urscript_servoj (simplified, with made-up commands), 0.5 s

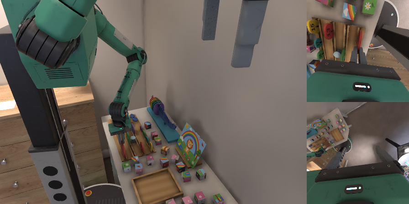R joints 141 -11 104 98 41 84 102, 420 -552 800, 0 0 -100, 0 -100 0, 110. L joints 43 24 -122 109 27 -69 37, 205 76 94, 0 0 -100, -96 -26 0, 5. Torso joints 921. Base. Camera 292 -847 889, 8 85 -52, 99 -11 -2
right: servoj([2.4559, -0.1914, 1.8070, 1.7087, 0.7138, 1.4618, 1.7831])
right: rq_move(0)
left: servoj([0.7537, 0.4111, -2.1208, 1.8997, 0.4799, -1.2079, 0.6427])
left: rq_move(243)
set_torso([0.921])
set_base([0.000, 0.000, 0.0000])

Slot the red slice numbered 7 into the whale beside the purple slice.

left: servoj([0.7644, 0.4283, -2.1031, 1.9562, 0.4871, -1.2510, 0.6669])
left: rq_move(255)
set_base([0.000, 0.000, -0.0006])
